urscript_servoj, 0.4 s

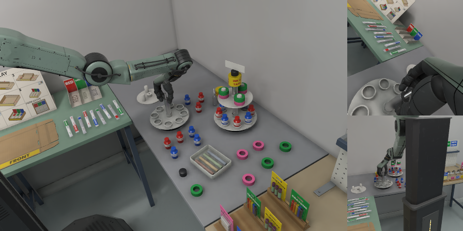R joints 19 47 36 34 -99 -113, 673 -92 140, -1 1 -100, -8 100 1, 26, tips 20 33 149, 31 78 150, 8 79 150, -13 49 80. Torso joints 797. Base. Camera 42 -989 893, 46 63 -62, 73 -67 -14
servoj([0.3303, 0.8250, 0.6350, 0.5948, -1.7300, -1.9678])
rq_move(197)
set_thumb([0.020, 0.033, 0.149])
set_index([0.031, 0.078, 0.150])
set_middle([0.008, 0.079, 0.150])
set_ring([-0.013, 0.049, 0.080])
set_torso([0.797])
set_base([0.000, 0.000, 0.0000])

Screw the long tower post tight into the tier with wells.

servoj([0.3309, 0.8203, 0.6441, 0.5968, -1.7282, -1.9563])
rq_move(221)
set_thumb([0.020, 0.039, 0.149])
set_index([0.031, 0.071, 0.150])
set_middle([0.008, 0.074, 0.150])
set_ring([-0.013, 0.049, 0.079])
set_base([0.000, 0.000, -0.0002])
